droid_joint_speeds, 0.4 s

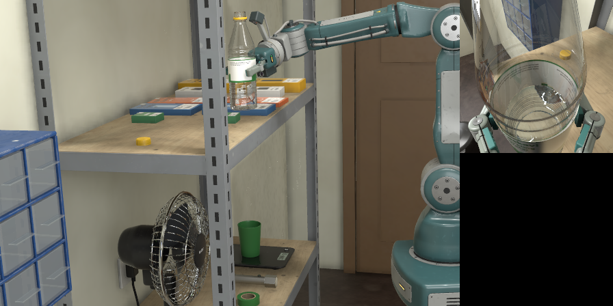R joints 15 -7 107 -102 -59 -92, 497 48 665, 68 68 -26, 71 -71 0, 57. Camera 497 1683 862, 2 -97 -23, -100 -1 -4

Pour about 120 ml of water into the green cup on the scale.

[-0.31, 0.48, -0.45, 0.05, 0.61, 0.10, 0.26]
